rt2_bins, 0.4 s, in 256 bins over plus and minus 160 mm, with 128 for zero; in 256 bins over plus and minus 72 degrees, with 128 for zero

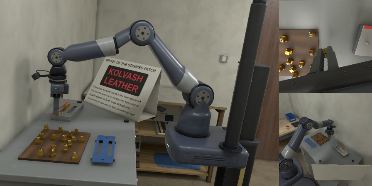R 663 76 1031, 1 1 -100, 29 -96 0, 11. Base. Camera 377 1059 1379, -5 -97 -23, -99 2 11

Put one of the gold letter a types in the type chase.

0 135 51 129 127 128 190 237 128 128 128
